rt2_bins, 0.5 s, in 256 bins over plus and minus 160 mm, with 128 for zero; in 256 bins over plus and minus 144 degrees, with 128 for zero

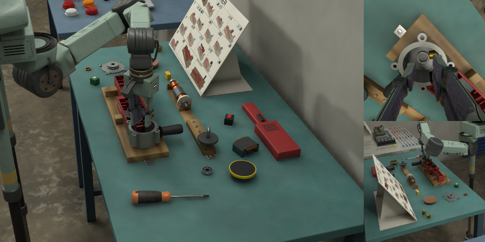R 490 -201 104, 0 1 -100, -69 72 0, 26. Base. Camera 178 -1494 974, 26 79 -55, 95 -30 3

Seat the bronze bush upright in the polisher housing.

0 126 128 128 127 128 91 213 128 128 128
